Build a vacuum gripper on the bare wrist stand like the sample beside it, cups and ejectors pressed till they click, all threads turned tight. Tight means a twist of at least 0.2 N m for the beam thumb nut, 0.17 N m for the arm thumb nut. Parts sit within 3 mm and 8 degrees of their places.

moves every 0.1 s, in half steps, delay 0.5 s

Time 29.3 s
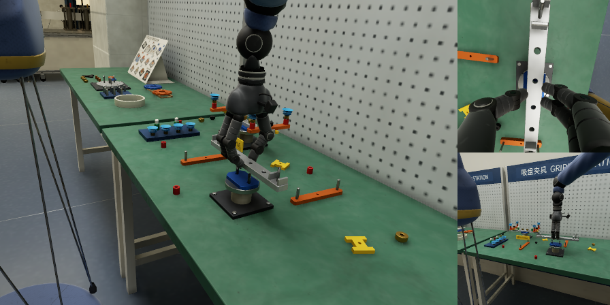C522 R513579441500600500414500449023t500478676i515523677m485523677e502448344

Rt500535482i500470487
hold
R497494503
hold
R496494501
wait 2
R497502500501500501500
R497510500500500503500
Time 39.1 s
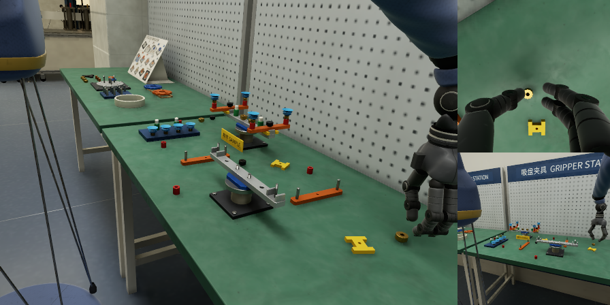C522 R607596407500600500501500400031t500472676i515526678m485526678e515458369

R497506500
hold
R494498500
hold
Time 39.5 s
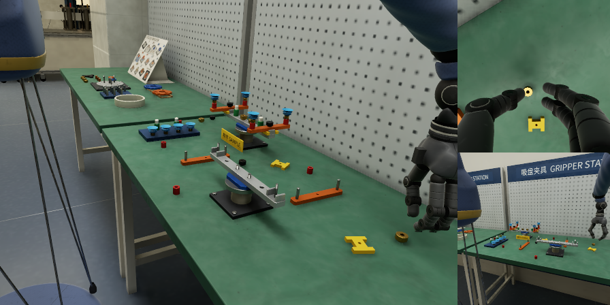C522 R607594407500600500501500400031t500472676i515526678m485526678e515457369

hold
hold
R497484500
R496472501
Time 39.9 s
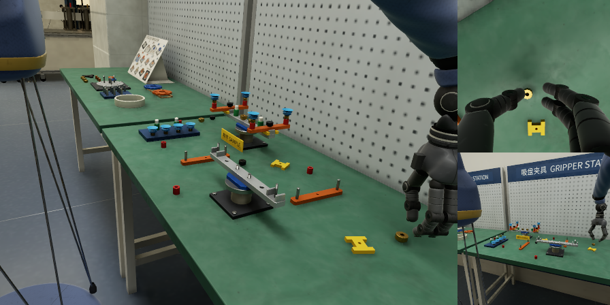C522 R607597407500600500501500400032t500472676i515526678m485526678e515459369

R497476503
hold
R499504501
R497512500
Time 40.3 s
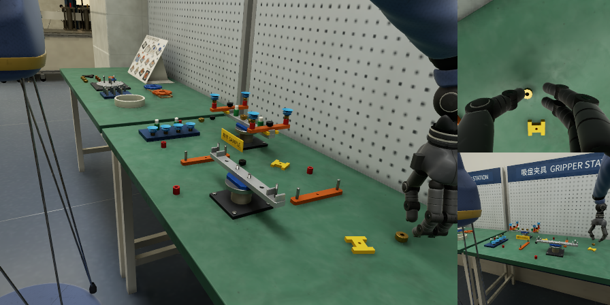C522 R607597407500600500501500400032t500472676i515526678m485526678e515459369

R497512500
R496506501
R496502501
hold
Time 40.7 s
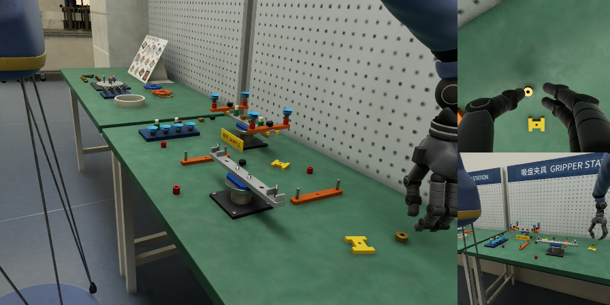C522 R607593407500600500501500400032t500472676i515526678m485526678e515457368

hold
R497484500
R497474500
R496478501
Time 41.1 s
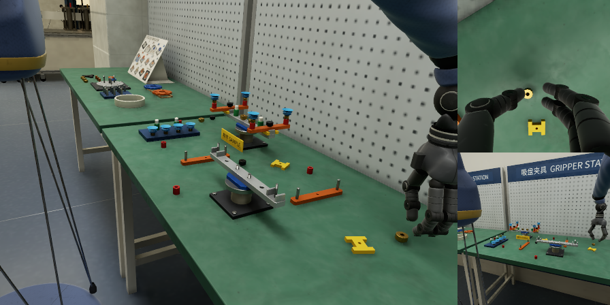C522 R607596407500600500501500400032t500472676i515526678m485526678e515459369

hold
R497502500
R497510500
R497512500
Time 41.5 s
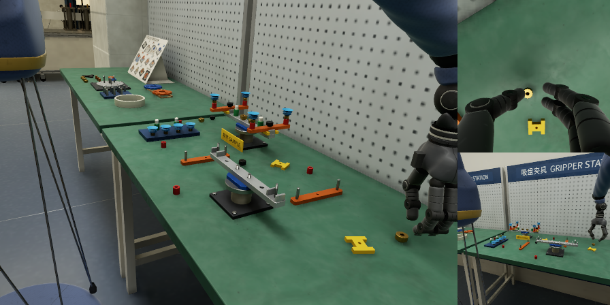C522 R607595407500600500501500400032t500472676i515526678m485526678e515458369

R497506500
R496502501
hold
R496498501
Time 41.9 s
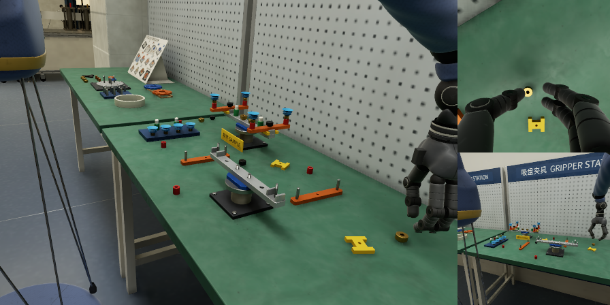C522 R607594407500600500501500400032t500472676i515526678m485526678e515457368

hold
hold
hold
R497482500
